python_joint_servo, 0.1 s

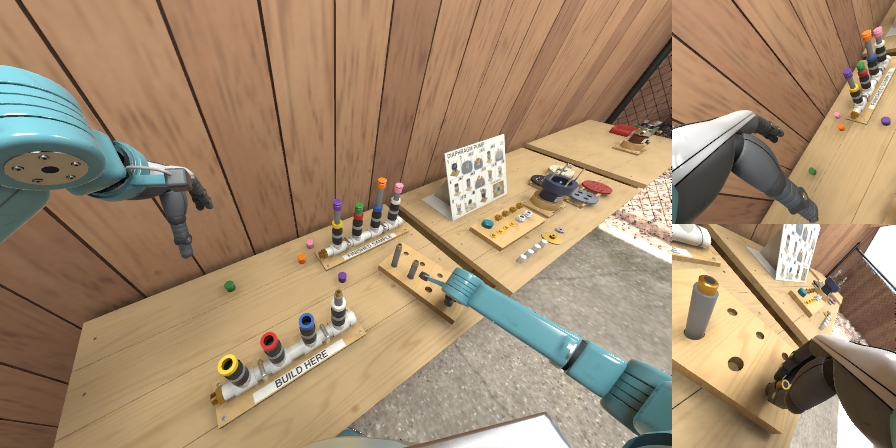R joints 10 46 -31 96 6 -79 93, 409 -427 55, 0 0 -100, 50 -86 0, 14, tips 16 31 124, 21 60 125, 4 60 126. L joints 79 41 -51 127 59 -109 67, 441 172 439, 0 0 -100, -100 0 0, 96, tips 15 12 123, 21 -106 124, 4 -106 125. Torso joints 399. Base. Camera 122 -15 701, 72 -13 -68, -17 -98 0
right.servo_j([0.182, 0.802, -0.539, 1.684, 0.099, -1.380, 1.628])
right.gripper.move(0.014)
right.move_thumb(0.016, 0.031, 0.124)
right.move_index(0.021, 0.060, 0.125)
right.move_middle(0.004, 0.060, 0.126)
left.servo_j([1.375, 0.723, -0.898, 2.209, 1.027, -1.911, 1.163])
left.gripper.move(0.096)
left.move_thumb(0.015, 0.012, 0.123)
left.move_index(0.021, -0.106, 0.124)
left.move_middle(0.004, -0.106, 0.125)
torso.move(0.399)
base.move(0.000, 0.000, 0.000)

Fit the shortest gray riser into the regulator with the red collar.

right.servo_j([0.182, 0.803, -0.538, 1.686, 0.100, -1.381, 1.628])
right.gripper.move(0.000)
right.move_thumb(0.016, 0.039, 0.122)
right.move_index(0.021, 0.056, 0.124)
right.move_middle(0.004, 0.055, 0.124)
